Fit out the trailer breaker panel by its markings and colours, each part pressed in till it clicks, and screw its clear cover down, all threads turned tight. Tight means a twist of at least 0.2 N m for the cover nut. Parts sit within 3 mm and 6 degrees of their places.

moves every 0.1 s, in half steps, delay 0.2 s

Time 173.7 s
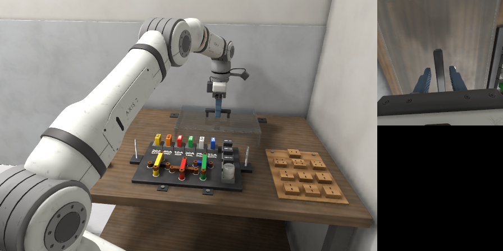C526 R528598482500600501488501401037e486521400

hold
hold
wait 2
R500490500
R501478497
R494450485
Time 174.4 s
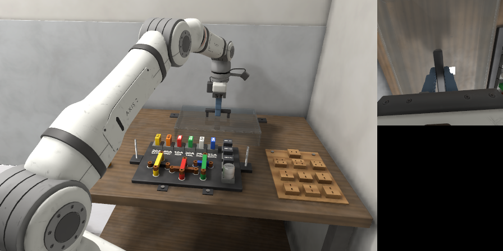C526 R528598482500600501488501401015e486521400

R486426469
R475416443
R466426420
R459442404
R456454398
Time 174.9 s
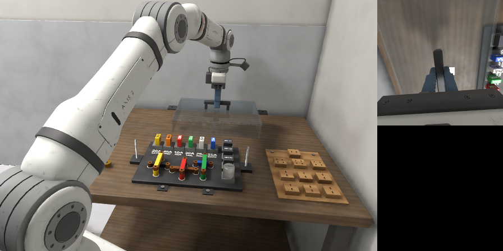C526 R525586476500600501488501401015e484510394

R455466397
R455474394
R454480392
R453486391
R452494393
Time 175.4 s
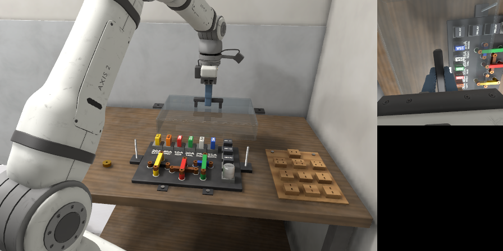C526 R515577451500600501488501401015e474486373

R455500397
R461508411
R471520431
R483540464
R495554487
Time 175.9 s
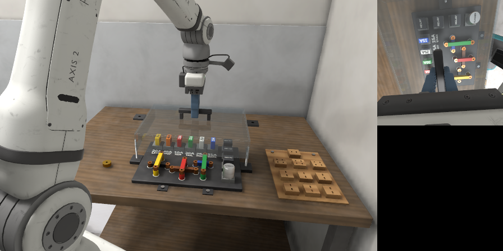C526 R504576426500600501488501401015e464474353

R499550498
R500534500
R499514498
hold
hold
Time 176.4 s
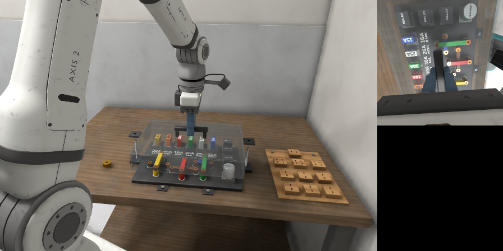C526 R501588421500600501488501401015e465475354

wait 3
R500500500
R500504500
R500508500
R499508498
R499510498
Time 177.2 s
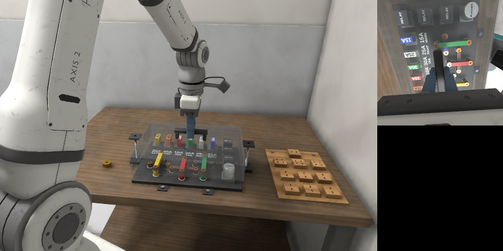C526 R501589421500600501488501401015e465475355

R499510498
R500508500
R500508500
R499508498
R499508498
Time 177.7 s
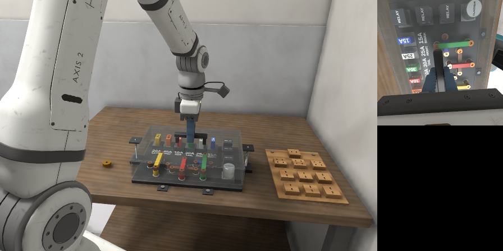C526 R501593421500600501488501401015e466476357

R499508498
R500506500
R500496500
hold
hold
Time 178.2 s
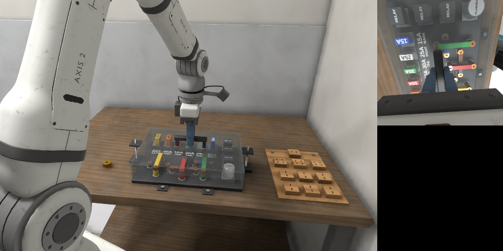C526 R501595421500600501488501401015e467476358

hold
hold
hold
R500496500500500500516
R500500500
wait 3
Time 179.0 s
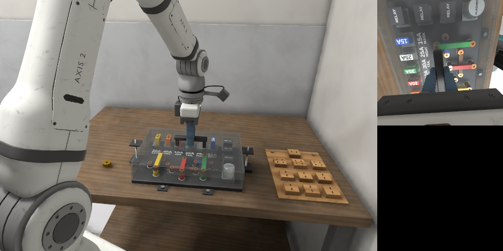C526 R501595421500600501488501401016e467476358

hold
hold
R499486498
R499464498
R493454500500494500500
R481464504500486500500
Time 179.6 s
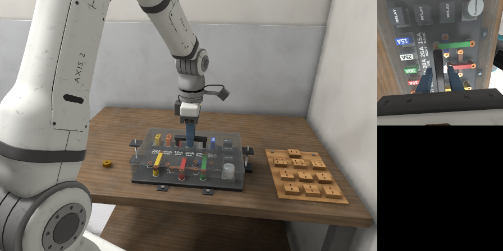C526 R501593421500600501488501401031e467476357

R455482511500466500500
R425492515500442500510
R401498517500422500500
R390504519500414500500
R388510520500414500500
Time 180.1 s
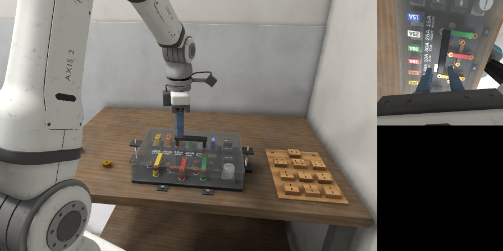C526 R490587423500600501518501402032e461474353

R388514520500414500500
R387516521500412500500
R387520521498412501500
R388522520498412501500
R390522522499412503500
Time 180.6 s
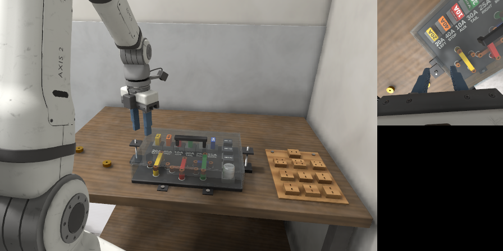C526 R462590428501600501581500441041e452473355

R388524520501414502500
R388526520501414502500
R390528522500414500500
R391530521498414501500
R398534521498420501500
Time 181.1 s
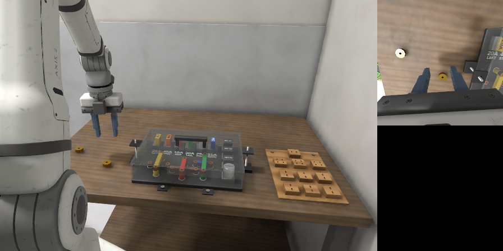C526 R434596433501600501599499513041e442476362

R408536518499430503500
R433534512501448502500
R459528506501466502500
R481518504501484502500
hold
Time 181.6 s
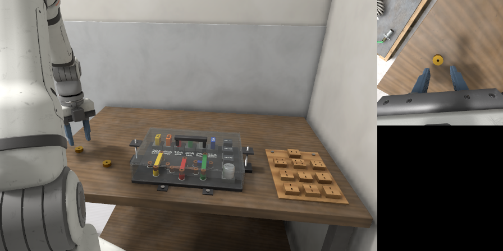C526 R412605437501600501575499566041e431482371

R498502501500500500500
hold
hold
R501500502500512500500
R499502503500522500500
R498502504500528500500
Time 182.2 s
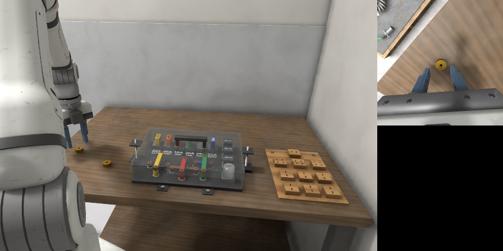C526 R410606437500600501572499569041e430483373

R498502504500528500500
R499502505500528500500
R499506505500526500500
R499522503500518500500
R500538500
